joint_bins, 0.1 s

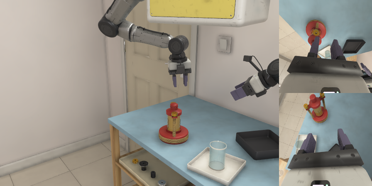R joints 20 36 -68 112 74 -46 125, 278 -4 239, -17 80 -58, 98 21 0, 66. L joints 21 61 -73 133 33 -76 -63, 246 250 235, 7 -2 -100, 69 -72 6, 35. Torso joints 666. Base. Camera -713 -417 598, 68 65 -33, 69 -73 -3

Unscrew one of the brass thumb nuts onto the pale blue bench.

128 128 128 128 128 128 128 179 129 130 124 129 128 131 128 96 128 128 128 128
